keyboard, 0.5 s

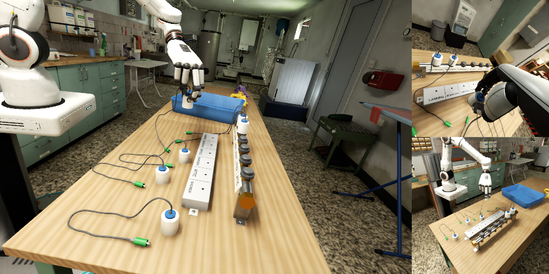R -46 182 766, 1 100 0, 62 -1 -78, 31, tips 21 42 176, 34 94 178, 8 96 178, -15 61 80, -31 59 73. Base. Camera 421, 5 42 91, 99 -12 0

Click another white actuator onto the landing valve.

> d101 r7 s44 x15 thumb -1 -5 4 index 1 2 1 middle 0 2 1
